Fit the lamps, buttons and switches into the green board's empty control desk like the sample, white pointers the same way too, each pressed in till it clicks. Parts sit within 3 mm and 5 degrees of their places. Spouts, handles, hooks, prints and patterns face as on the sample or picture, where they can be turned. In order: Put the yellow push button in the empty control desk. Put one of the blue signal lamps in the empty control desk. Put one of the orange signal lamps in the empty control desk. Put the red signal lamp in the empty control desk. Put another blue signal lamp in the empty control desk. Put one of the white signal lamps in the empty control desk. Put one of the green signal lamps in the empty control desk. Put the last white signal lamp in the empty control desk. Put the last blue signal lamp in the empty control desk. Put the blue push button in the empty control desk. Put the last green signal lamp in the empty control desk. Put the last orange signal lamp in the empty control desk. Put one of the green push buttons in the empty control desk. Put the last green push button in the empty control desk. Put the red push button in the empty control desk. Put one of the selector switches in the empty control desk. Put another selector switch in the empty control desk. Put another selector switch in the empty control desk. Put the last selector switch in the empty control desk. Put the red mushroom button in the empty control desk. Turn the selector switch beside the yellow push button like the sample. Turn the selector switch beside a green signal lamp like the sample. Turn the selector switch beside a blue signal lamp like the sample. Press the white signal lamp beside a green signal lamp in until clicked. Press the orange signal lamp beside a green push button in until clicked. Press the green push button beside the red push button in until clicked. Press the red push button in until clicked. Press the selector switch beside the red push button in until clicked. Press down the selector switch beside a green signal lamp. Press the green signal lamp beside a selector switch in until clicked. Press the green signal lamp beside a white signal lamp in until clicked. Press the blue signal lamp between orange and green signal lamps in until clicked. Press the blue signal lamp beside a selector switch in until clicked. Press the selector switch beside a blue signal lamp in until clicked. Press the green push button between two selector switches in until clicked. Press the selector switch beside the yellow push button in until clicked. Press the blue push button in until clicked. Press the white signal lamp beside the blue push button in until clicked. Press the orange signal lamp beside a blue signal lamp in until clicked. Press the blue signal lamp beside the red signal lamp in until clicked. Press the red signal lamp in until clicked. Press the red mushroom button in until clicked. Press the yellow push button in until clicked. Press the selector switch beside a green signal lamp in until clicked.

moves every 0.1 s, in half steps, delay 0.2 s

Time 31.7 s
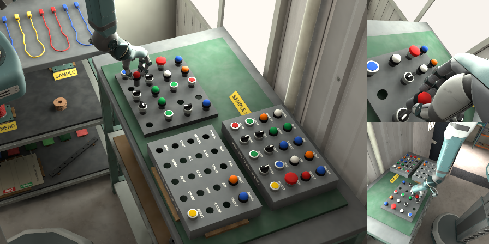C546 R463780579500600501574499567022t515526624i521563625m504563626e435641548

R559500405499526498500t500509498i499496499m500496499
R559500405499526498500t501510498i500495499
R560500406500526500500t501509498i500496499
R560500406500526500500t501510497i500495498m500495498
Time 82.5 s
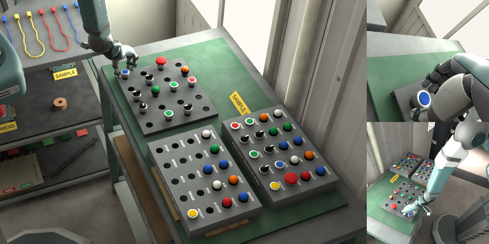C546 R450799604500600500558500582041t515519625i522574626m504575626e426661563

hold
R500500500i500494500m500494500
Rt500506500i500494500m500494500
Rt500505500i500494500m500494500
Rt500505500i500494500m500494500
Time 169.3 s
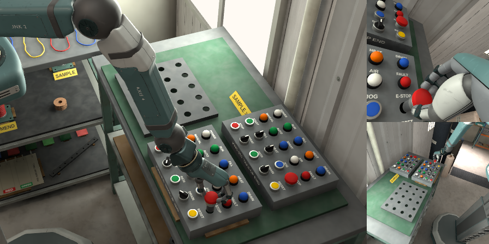C546 R523782460500600500597500474030t515524625i521569625m504570625e457650473

R500506503
R500512503
R498518501
R500528500
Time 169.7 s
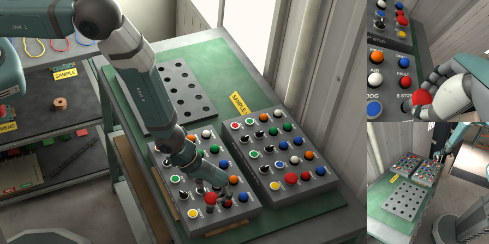C546 R523783460500600500597500474030t515524625i521569625m504570625e457651473

R500534500
R498534501
R500524500
R500512500
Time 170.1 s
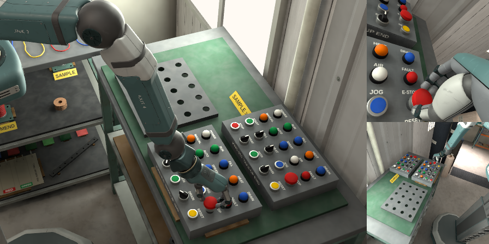C546 R522789460500600500597500474030t515524625i521568625m504570625e458656473

R500504500
hold
hold
R500498500t500506499i500497500
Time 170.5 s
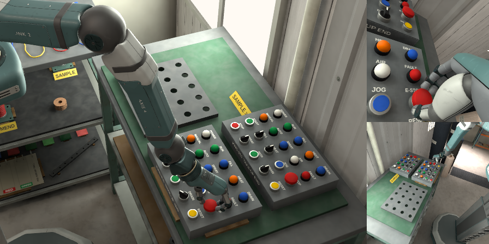C546 R523792460500600500597500474030t515524625i521569625m504570625e459659473

Rt500502500i500499500m500499500
R500496500t500499500i500501500m500501500
R500490500t500497500i500503500m500503500
R500474500t500495500i500505500m500505500
R498460501500496503500t500483499i500516500m500516500
R486454509491482515500t500477500i500523500m500522500
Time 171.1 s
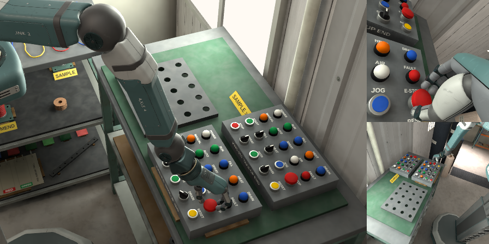C546 R522790460500600500597500474034t515522625i521571625m504571625e458658473

R474458519485464526500t500481500i500519500
R462472523480452532500
R458486522481444537500
R458492519482440538500
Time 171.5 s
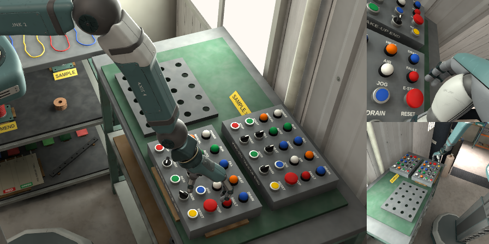C546 R518781462489599491599510491077t515501625i521593626m504593625e457649475

R460490517485438538500
R462488513488438539500t500501500
R465486508491438536500
R470486504495438535500
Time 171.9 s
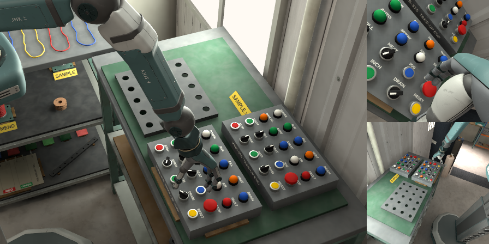C546 R509779465471591469587538531080t515499625i521594626m504594625e456644478

R473490502497440534500
R482512500500450528500
R489536499501464520500
R494542499502480512500
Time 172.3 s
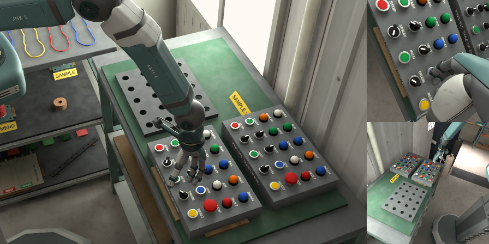C546 R502776465468582452554557561079t515500625i521594626m504594625e456644480

R499532498501496504500
R499516498500510500500
R495506497499522498500
R494500499499538498500
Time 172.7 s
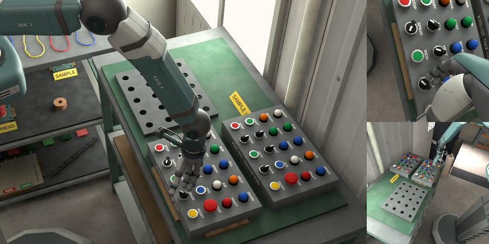C546 R501784465467580449543560567079t515500625i521594626m504594625e459652479

R494500502500554500500
R495500504500566500500
R495500507500570500500
R496500508500570500500
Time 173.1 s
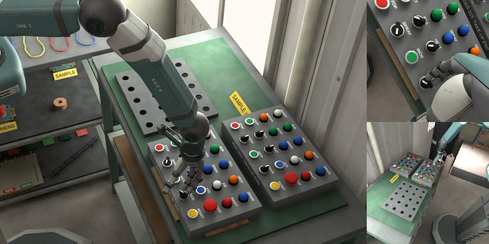C546 R499784466453580462562560551079t515500625i521594626m504594625e459653478

R499500508500570500500
R501500507500570500500
R501500507500572500500
R502500509500572500500
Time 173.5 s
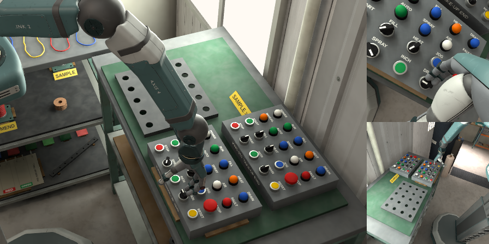C546 R499784468441580490579560513079t515500625i521594626m504594625e458653477

R502500509500570500500
R504500507500570500500
R505500509500570500500
R506500508500570500500
